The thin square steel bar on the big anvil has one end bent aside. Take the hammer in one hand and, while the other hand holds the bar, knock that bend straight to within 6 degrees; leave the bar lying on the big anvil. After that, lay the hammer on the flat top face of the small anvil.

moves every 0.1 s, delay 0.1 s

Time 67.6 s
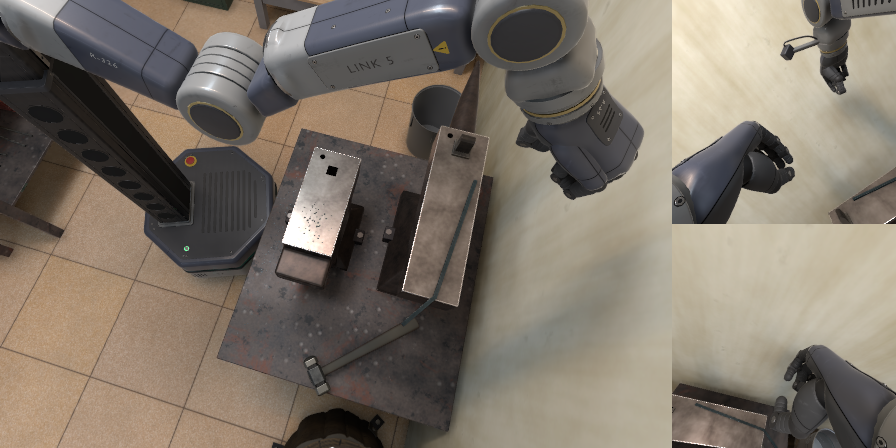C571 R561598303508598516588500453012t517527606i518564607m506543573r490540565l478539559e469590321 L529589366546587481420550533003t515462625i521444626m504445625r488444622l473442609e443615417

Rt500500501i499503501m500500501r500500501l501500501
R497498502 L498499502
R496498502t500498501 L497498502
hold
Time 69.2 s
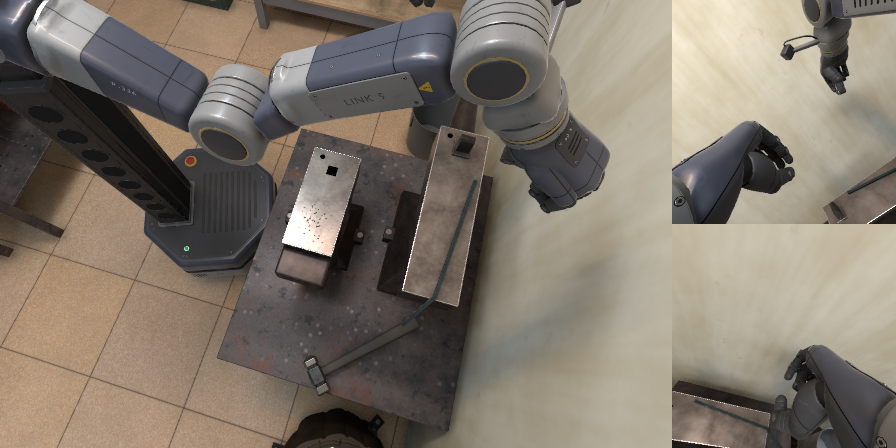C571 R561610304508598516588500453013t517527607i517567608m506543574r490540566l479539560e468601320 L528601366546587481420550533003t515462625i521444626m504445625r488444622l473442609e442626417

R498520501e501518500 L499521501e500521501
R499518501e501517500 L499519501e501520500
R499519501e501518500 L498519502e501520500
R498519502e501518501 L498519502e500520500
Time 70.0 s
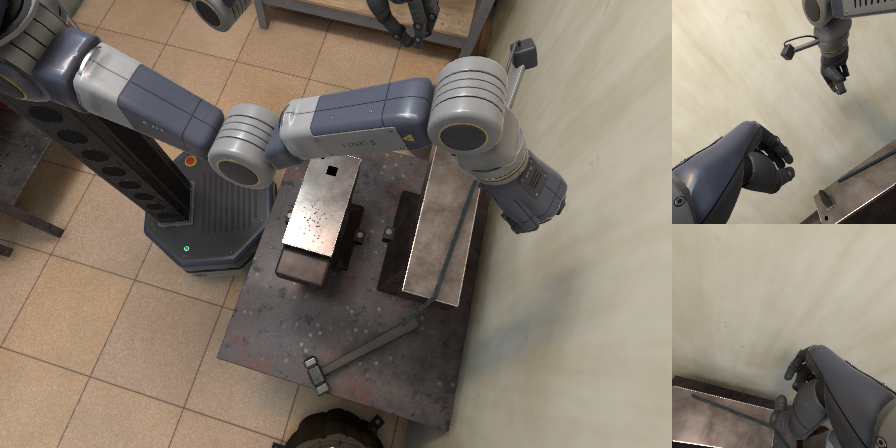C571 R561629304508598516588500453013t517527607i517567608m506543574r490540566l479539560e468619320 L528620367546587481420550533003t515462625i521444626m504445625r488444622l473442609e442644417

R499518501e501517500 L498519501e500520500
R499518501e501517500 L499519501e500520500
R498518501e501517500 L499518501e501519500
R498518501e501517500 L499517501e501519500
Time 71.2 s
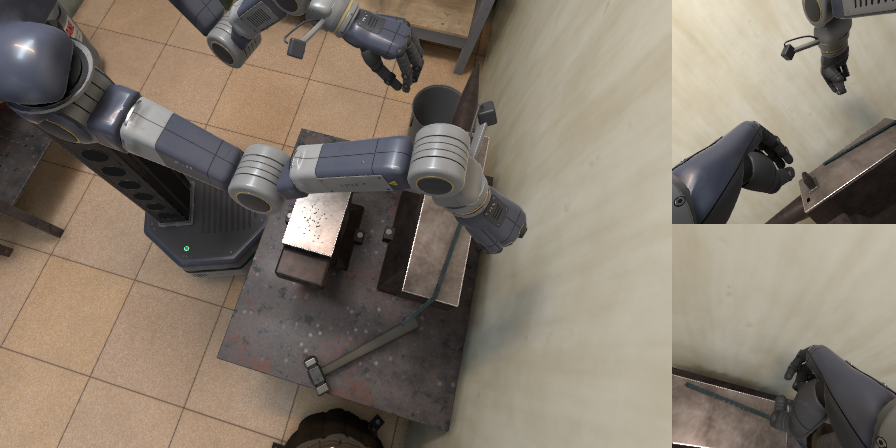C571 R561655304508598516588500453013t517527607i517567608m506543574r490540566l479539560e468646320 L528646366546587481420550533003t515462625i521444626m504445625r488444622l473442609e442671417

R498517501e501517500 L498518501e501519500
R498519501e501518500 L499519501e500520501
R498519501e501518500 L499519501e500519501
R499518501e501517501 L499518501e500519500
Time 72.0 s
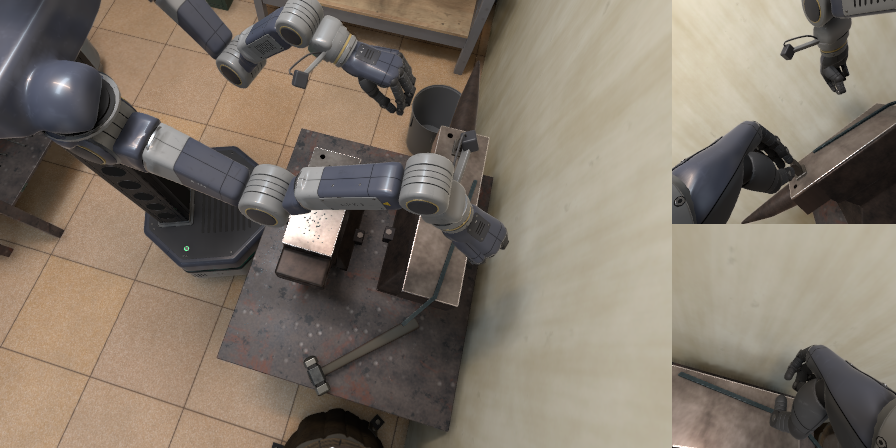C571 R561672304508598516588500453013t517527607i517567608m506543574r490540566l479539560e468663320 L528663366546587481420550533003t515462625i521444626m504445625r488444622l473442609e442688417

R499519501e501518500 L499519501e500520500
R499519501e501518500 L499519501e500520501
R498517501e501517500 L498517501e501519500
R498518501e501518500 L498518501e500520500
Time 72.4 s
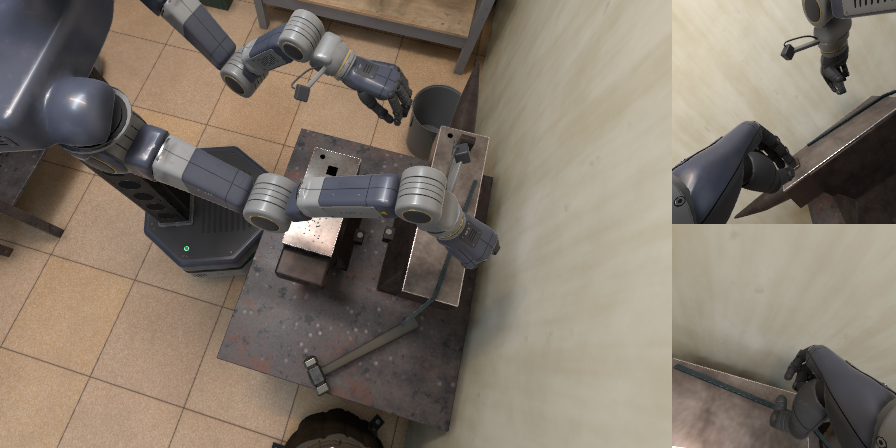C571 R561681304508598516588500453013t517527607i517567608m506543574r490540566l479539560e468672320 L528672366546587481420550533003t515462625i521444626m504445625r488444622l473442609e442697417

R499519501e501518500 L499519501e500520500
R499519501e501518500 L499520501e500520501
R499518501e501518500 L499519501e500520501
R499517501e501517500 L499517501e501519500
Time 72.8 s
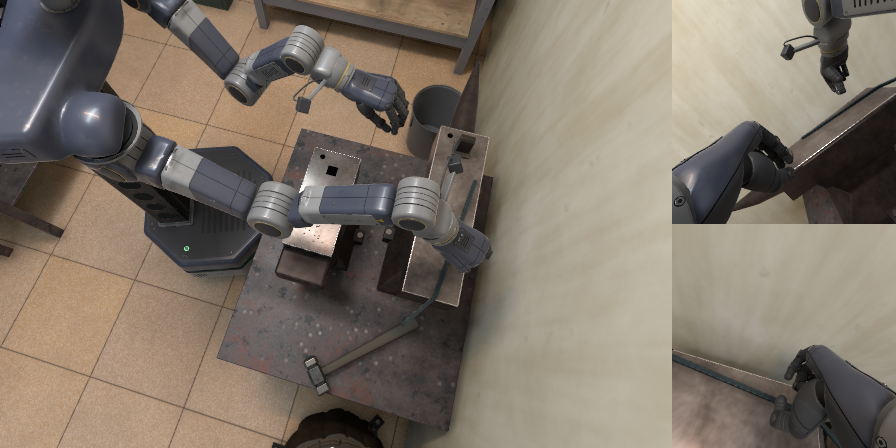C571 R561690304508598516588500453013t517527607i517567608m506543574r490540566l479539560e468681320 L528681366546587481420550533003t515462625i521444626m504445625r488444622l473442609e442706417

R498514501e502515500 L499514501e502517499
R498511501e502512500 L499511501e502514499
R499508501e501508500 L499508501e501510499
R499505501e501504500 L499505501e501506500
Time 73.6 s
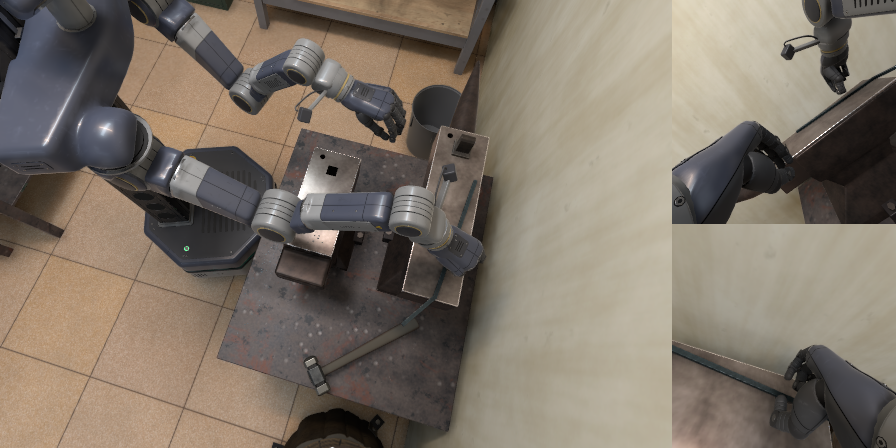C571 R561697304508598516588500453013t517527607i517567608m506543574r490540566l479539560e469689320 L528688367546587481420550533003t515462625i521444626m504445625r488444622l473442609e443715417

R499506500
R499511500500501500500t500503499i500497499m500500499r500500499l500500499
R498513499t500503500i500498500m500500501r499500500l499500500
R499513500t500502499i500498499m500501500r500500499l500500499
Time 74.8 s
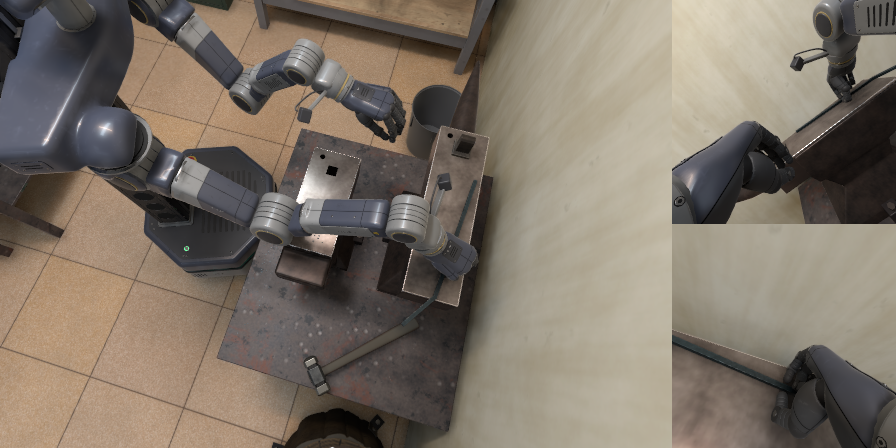C571 R561705303509598516588500452005t518532606i518561608m506543574r490540566l479539560e467695320 L528688367546587481420550533003t515462625i521444626m504445625r488444622l473442609e443715417

Rt500503500i501495500
Rt500503500i501495500
Ri501495500
Rt500498500i500499500
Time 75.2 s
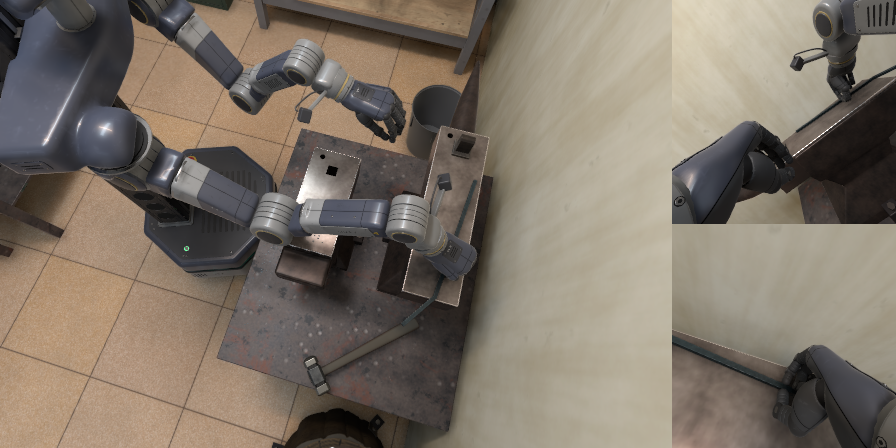C571 R561705303509598516588500452000t518536606i519556608m506544574r490540566l479539560e467695320 L528688367546587481420550533003t515462625i521444626m504445625r488444622l473442609e443715417

Rt500500498i500498498m500500499r500500499l500500499
Rt500504498i500496497m500500497r500500497l501500497
R499500501t501506497i501494497
Rm500500497r500500497l501501497
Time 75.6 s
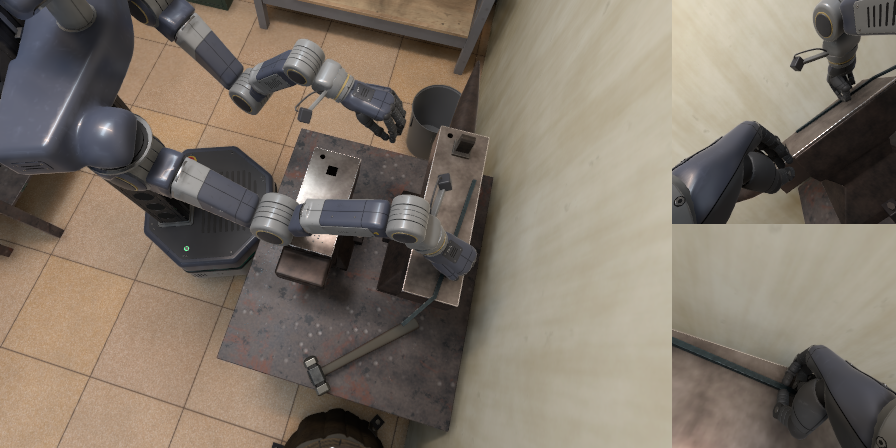C571 R561706303508598516588500452000t518535605i519555607m506544572r490540564l479539558e467695320 L528688367546587481420550533003t515462625i521444626m504445625r488444622l473442609e443715417

Rt500506498i501494498m500500497r500500497
Rt500506498i501494497m500500497r500500497l500500498
Rm500500497r500500497l500500498
Ri501493497m500500497r500500497l500500498
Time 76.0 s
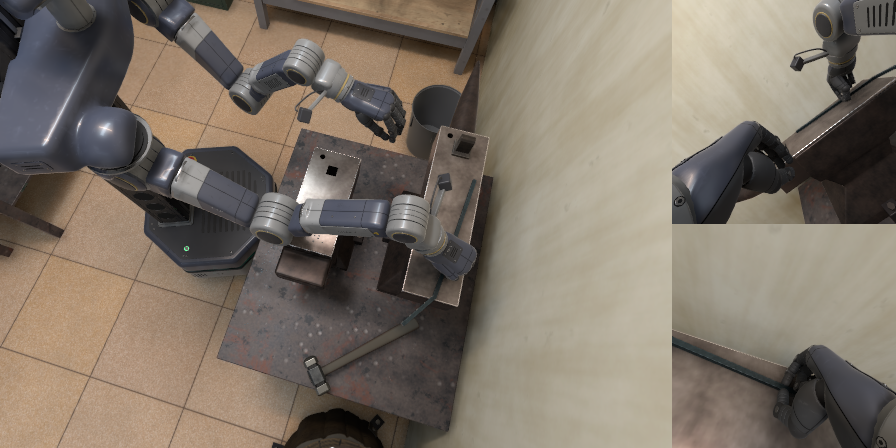C571 R561706303509598516588500452000t518536606i519555608m506544568r491540561l479540555e467695320 L528688367546587481420550533003t515462625i521444626m504445625r488444622l473442609e443715417

hold
Rm500500497r499501498l500501498
hold
hold
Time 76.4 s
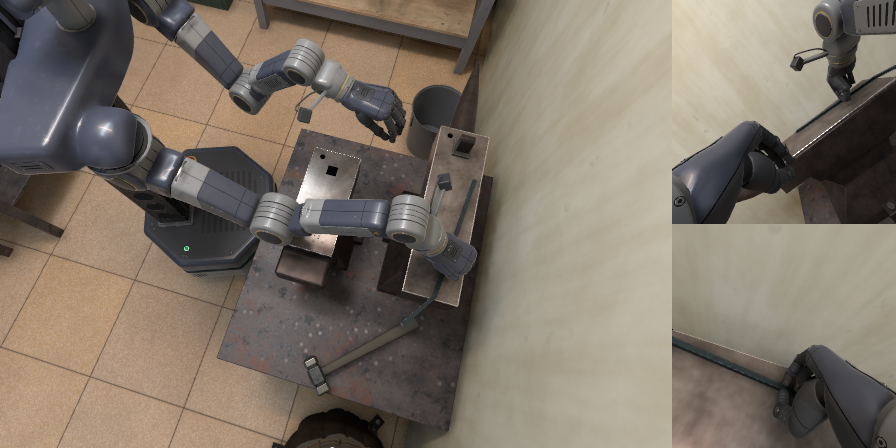C571 R561705303509598516588500452000t518536606i519555608m507544565r490541558l479540552e467695320 L528688367546587481420550533003t515462625i521444626m504445625r488444622l473442609e443715417

R495500505500498500500m500501498r500501499l500501499
R491500510500497500500
R488500514500496500500
R486499517500495500500r500501499
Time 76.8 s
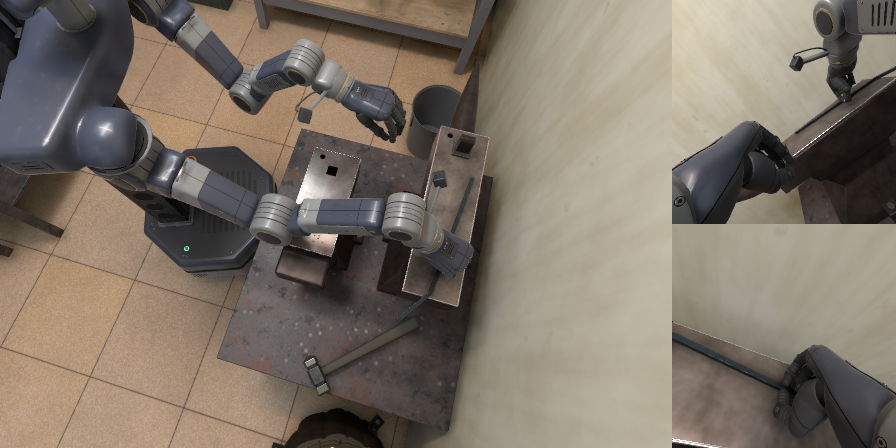C571 R558705306508598516589500454000t518536606i519555608m507545563r490541557l478542551e466697320 L528688367546587481420550533003t515462625i521444626m504445625r488444622l473442609e443715417

R485499519500494501500
R485499518500494501500i501495497r500502499
R488499515500495500500t501503499i501497498
R491499511500497500500t500503499m500500501r500500501
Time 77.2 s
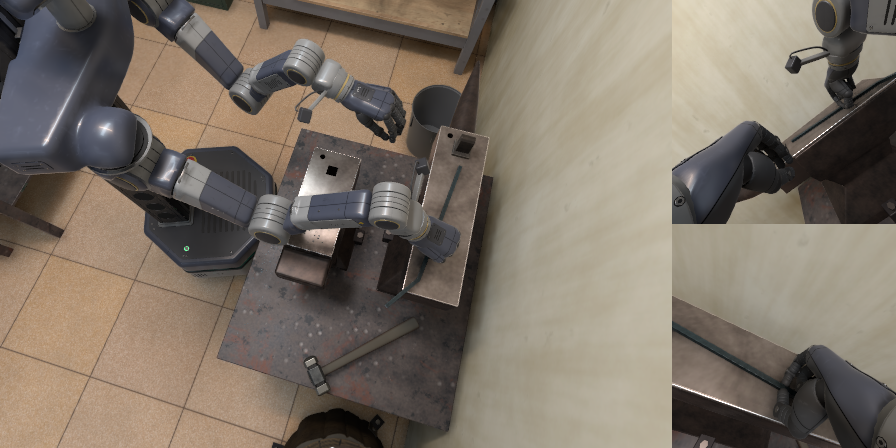C571 R552705313507598516593500462000t518536606i519555608m507545562r490543556l478542551e464702322 L528688367546587481420550533003t515462625i521444626m504445625r488444622l473442609e443715417

R494499507500498500500m500500502l500500501
hold
Rr500500501
hold
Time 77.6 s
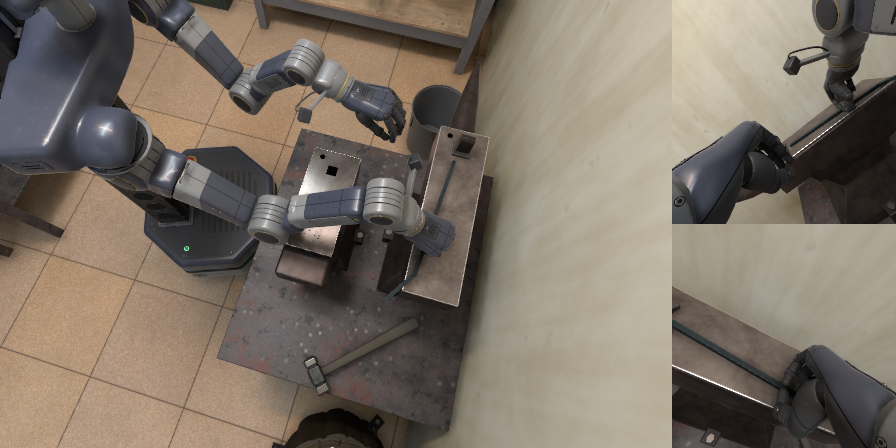C571 R551705315506598516593500464000t518536606i519555608m507545564r490543557l478542552e463704323 L528688367546587481420550533003t515462625i521444626m504445625r488444622l473442609e443715417

hold
hold
R500498500
hold
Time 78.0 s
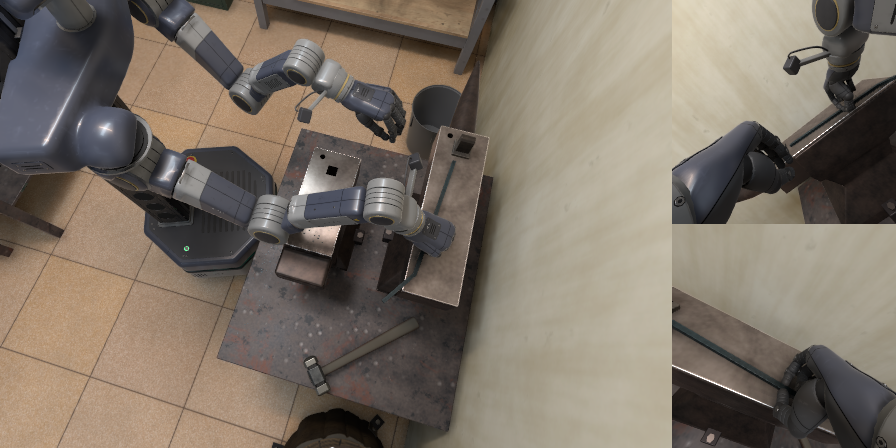C571 R551705315506598516593500464000t518536606i519555608m507545564r490543557l478542552e463704323 L528688367546587481420550533003t515462625i521444626m504445625r488444622l473442609e443715417

hold
Rm500500501l501499501
Rr500499501
hold
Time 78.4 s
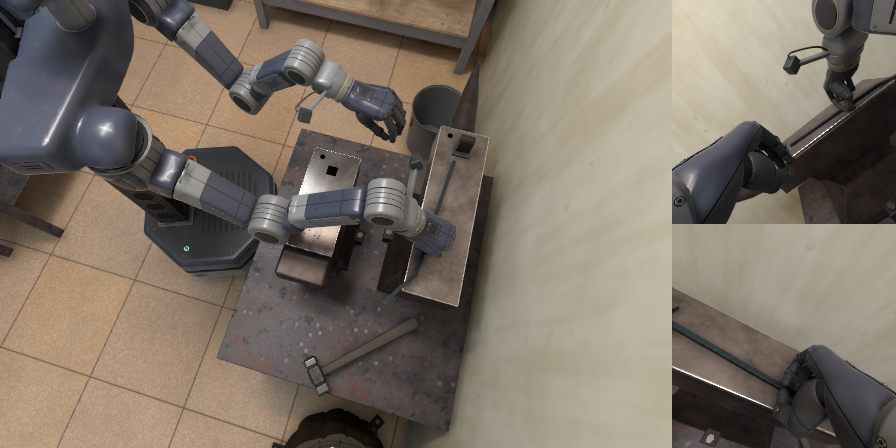C571 R551705315506598516593500464000t518536606i519555608m507545565r490543558l478541553e463704323 L528688367546587481420550533003t515462625i521444626m504445625r488444622l473442609e443715417

hold
R499499501500498500500
R499499501500496500500
R499498500500496500500
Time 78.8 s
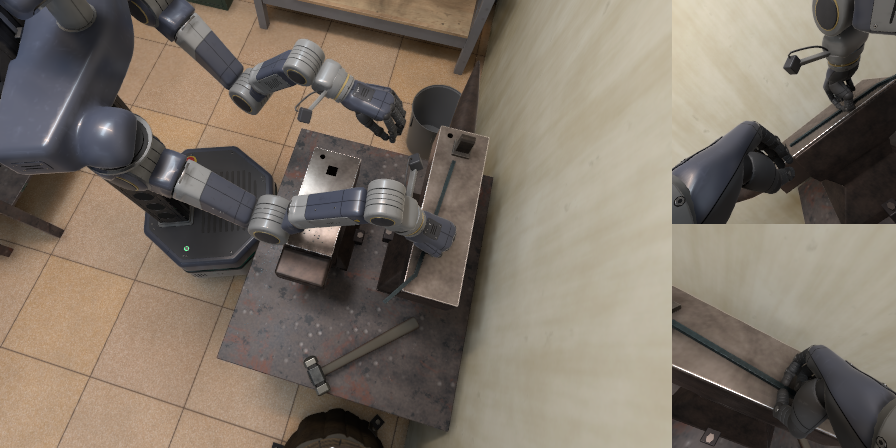C571 R551705315506598516594500466000t518536606i519555608m507545565r490542558l479541553e463704323 L528688367546587481420550533003t515462625i521444626m504445625r488444622l473442609e443715417

R499498500500495500500
R499499501500495500500
R499499501500496500500
R499499501500496500500
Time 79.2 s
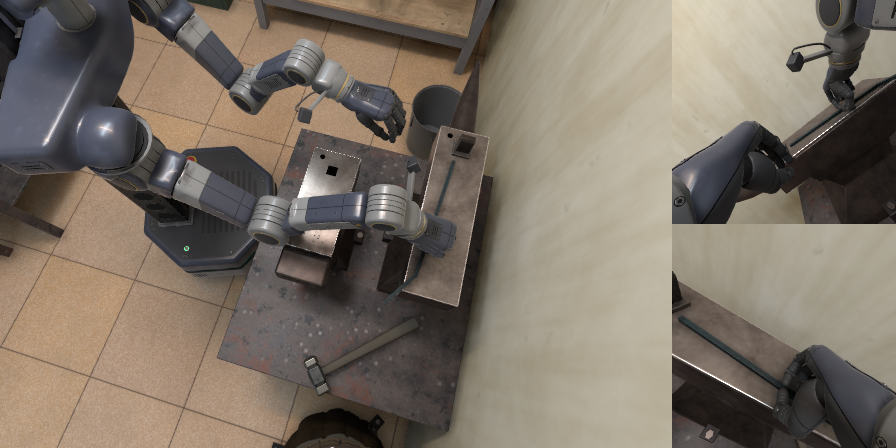C571 R551705315504598517596500473000t518536606i519555608m507545565r490542558l479541553e463703322 L528688367546587481420550533003t515462625i521444626m504445625r488444622l473442609e443715417

hold
hold
R499498501500498499500
R499498501500497499500
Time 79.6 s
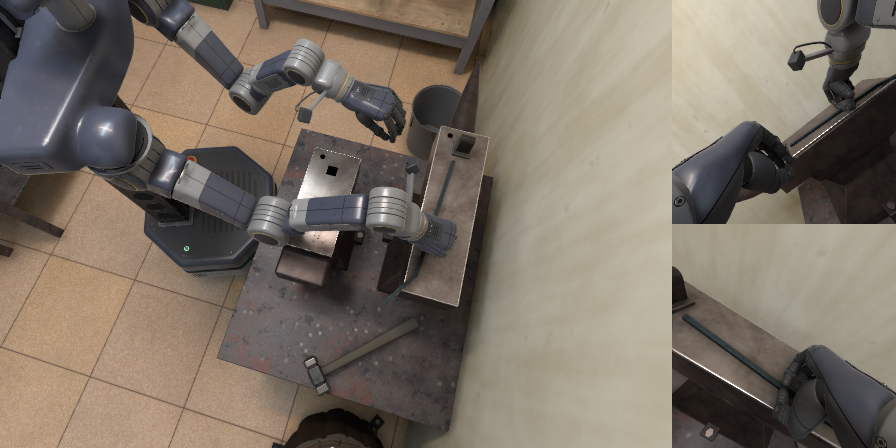C571 R551705315504598517597500476000t518535606i519555608m507545565r490542558l479541553e464703322 L528688367546587481420550533003t515462625i521444626m504445625r488444622l473442609e443715417

R499499501500496500500
R499498501500494500500
R499498501500494500500
R499498501500495500500
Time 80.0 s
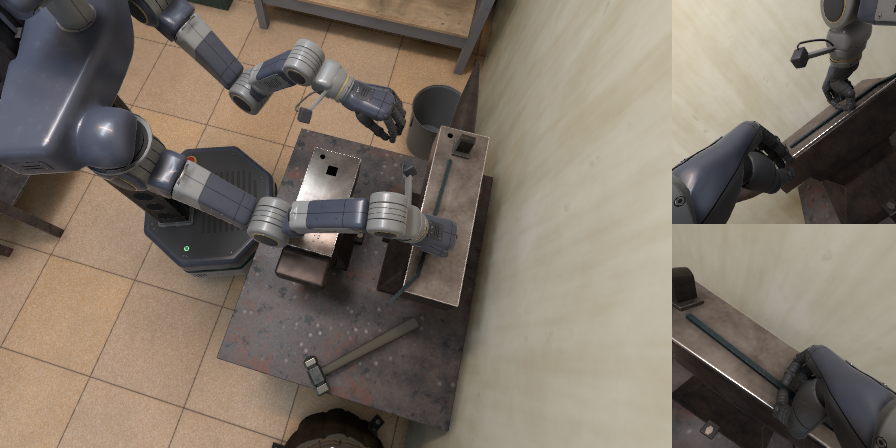C571 R551705315503598517599500483000t518535607i519555608m507545565r490542558l479541553e464702321 L528688367546587481420550533003t515462625i521444626m504445625r488444622l473442609e443715417

R499498500500495500500
R499498500500496500500
hold
R499499501
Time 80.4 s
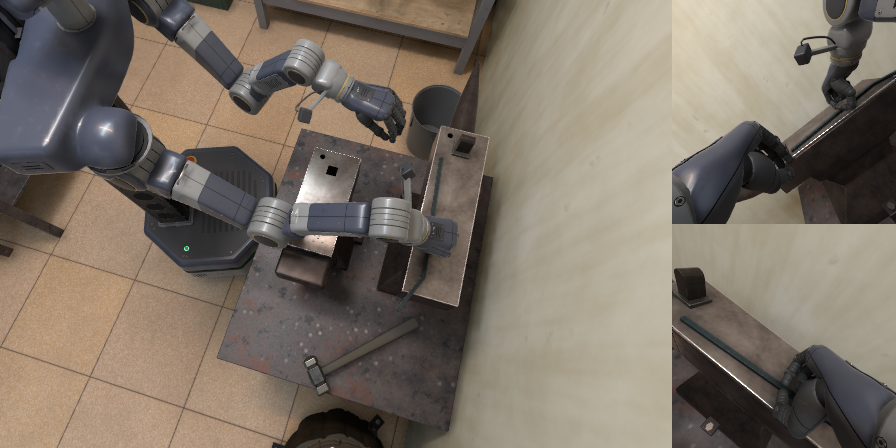C571 R551705315502598518599500490000t518535607i519555608m507545565r490542558l479541553e464701320 L528688367546587481420550533003t515462625i521444626m504445625r488444622l473442609e443715417

hold
hold
R500498499
R502498497500501500500
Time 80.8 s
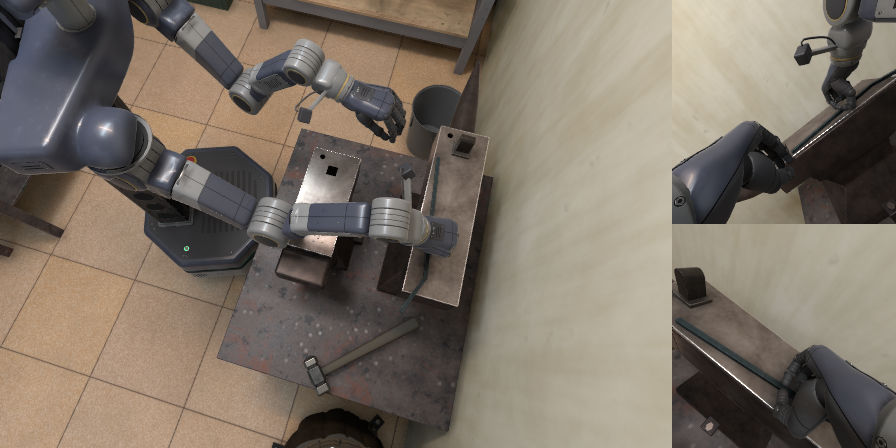C571 R551705315502598518599500490000t518536607i519555608m507545565r490542558l479541553e464701320 L528688367546587481420550533003t515462625i521444626m504445625r488444622l473442609e443715417

R503499496500502500500
R503499496t500502499i500498499
R501498498499501500500t500501500i500499500
Rt500499500i500501500
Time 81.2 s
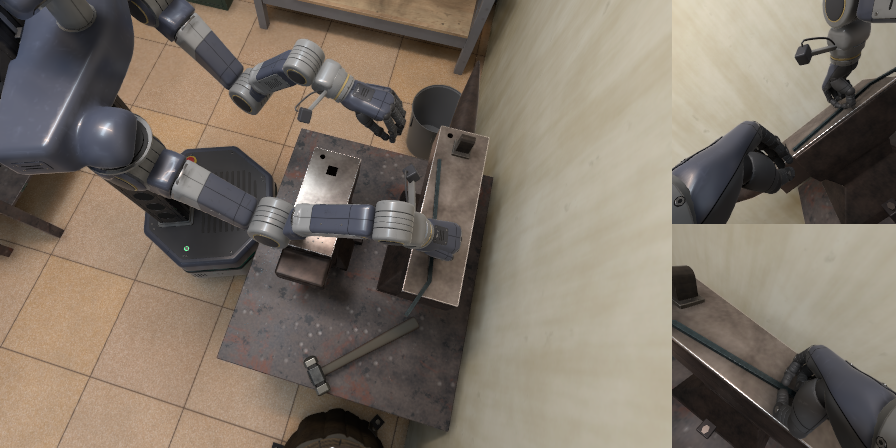C571 R553705313502598518599501488000t518535607i519555608m507545565r490542558l479541553e465700320 L528688367546587481420550533003t515462625i521444626m504445625r488444622l473442609e443715417

Rt500498500i500502500
R499499501t500496500i500503500
Rt500495500i500504500
Rt500492501i499510500m500499504r500499503l500499502
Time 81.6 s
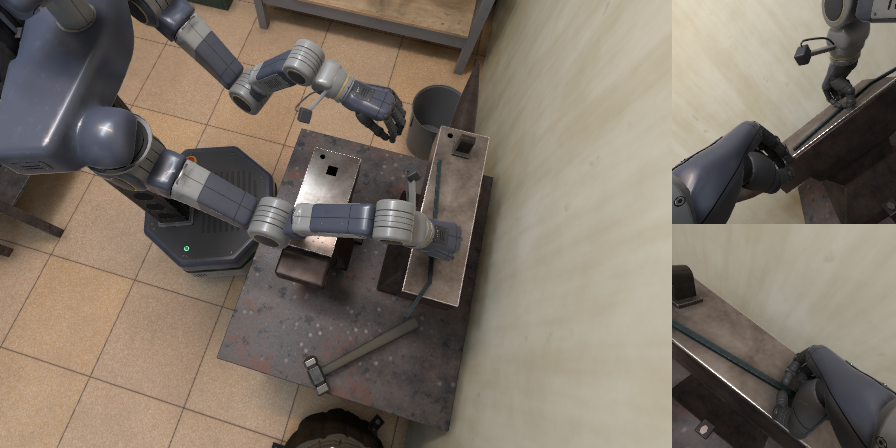C571 R553705313502599517599500487004t518532607i519558608m507545565r490542558l479541553e465699320 L528688367546587481420550533003t515462625i521444626m504445625r488444622l473442609e443715417

Rt500495500m500499506r500499505l500499504
Rm500500506
Rt499500499i499502499m500500504r500500504l500499504
Rm500500503
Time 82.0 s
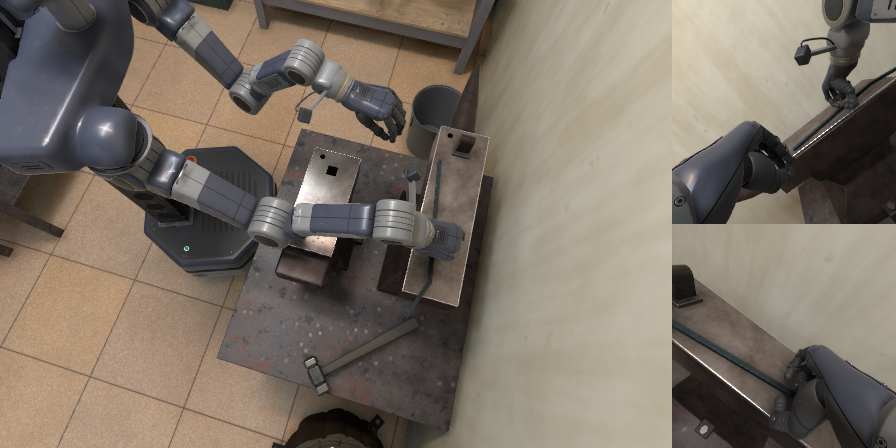C571 R553705313502599517599500487014t518526607i518567608m507544572r490541563l478540557e465699320 L528688367546587481420550533003t515462625i521444626m504445625r488444622l473442609e443715417

hold
Rr500500501
hold
hold
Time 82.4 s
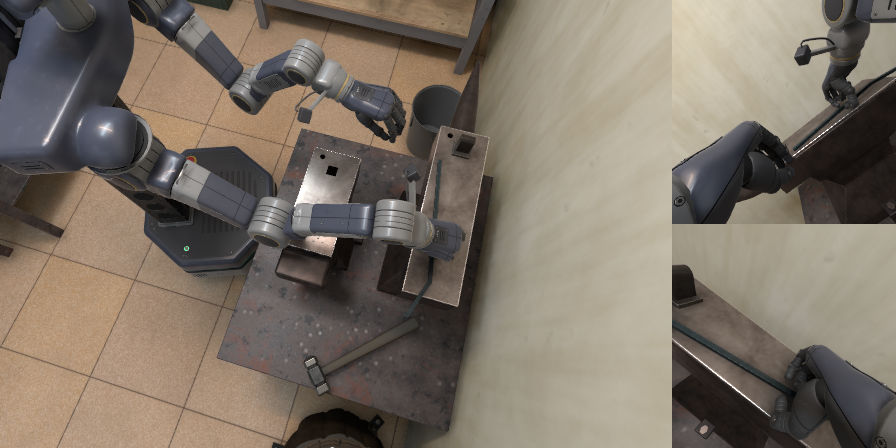C571 R553705313502599517599500487014t517527606i517567607m507544574r490541565l478539559e465699320 L528688367546587481420550533003t515462625i521444626m504445625r488444622l473442609e443715417

hold
R499493501
R499487500500500499500
R498479499500501499500
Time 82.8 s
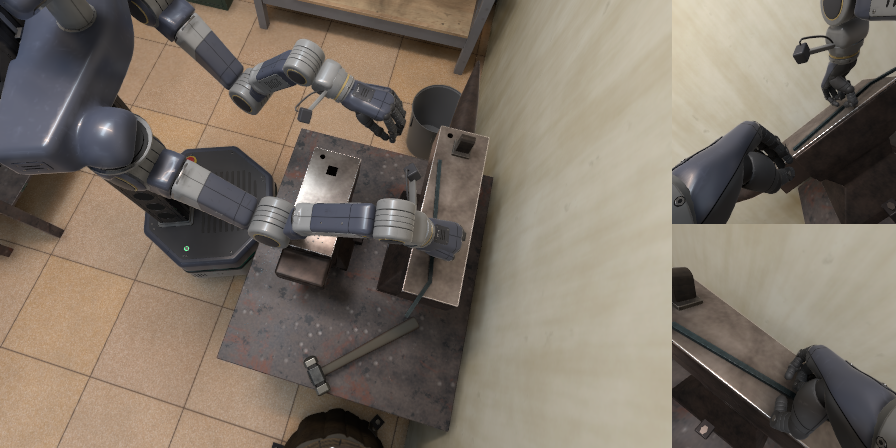C571 R553703313502599517599500487014t517527606i517567607m507544574r490541566l478539559e465699320 L528688367546587481420550533003t515462625i521444626m504445625r488444622l473442609e443715417

R496474497500502498500
R493477491499504494500
R489486484497507490500
R486493480497509488500
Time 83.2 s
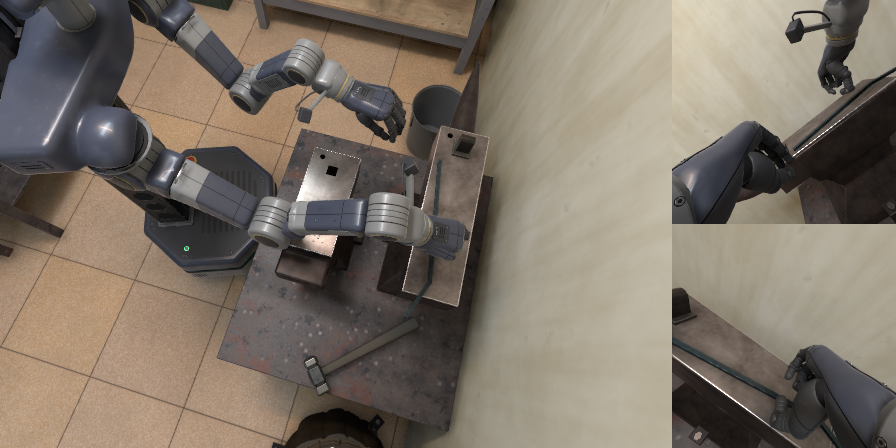C571 R551694310510598515598493482014t517527606i517567607m507544574r490541566l478539559e466696318 L528688367546587481420550533003t515462625i521444626m504445625r488444622l473442609e443715417

R485497478497510487500
R486498478496510486500
R486498479496510486500
R486498479496510487500
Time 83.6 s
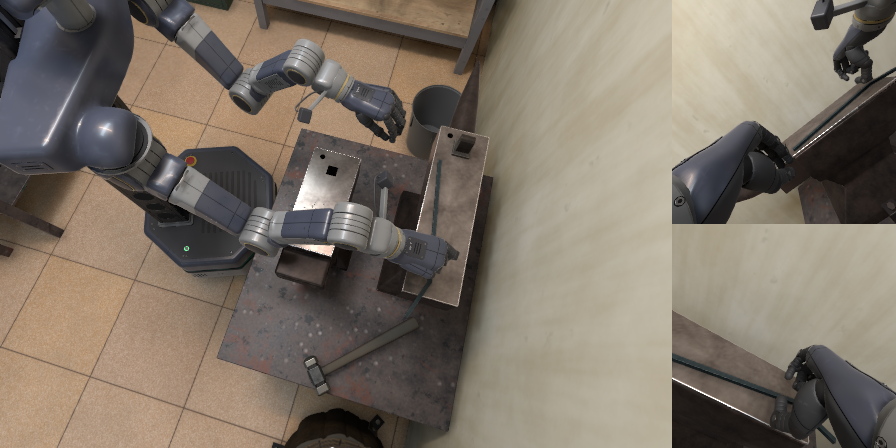C571 R546693299531595507591472469014t517527606i517567607m507544574r490541566l478539559e458708317 L528688367546587481420550533003t515462625i521444626m504445625r488444622l473442609e443715417

R486498479496510487500
R486499479496510486500
R486499479497509486500
R486499479497509486500
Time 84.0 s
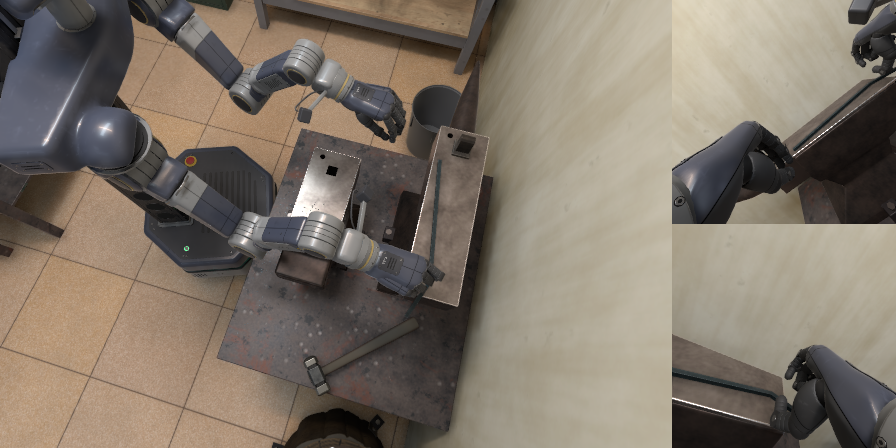C571 R541692289551586496577452458014t517527606i517567607m507544574r490541566l478539559e450720319 L528688367546587481420550533003t515462625i521444626m504445625r488444622l473442609e443715417

R486499479496510487500
R486499480496510487500
R487500480496510487500
R491509484497508489500
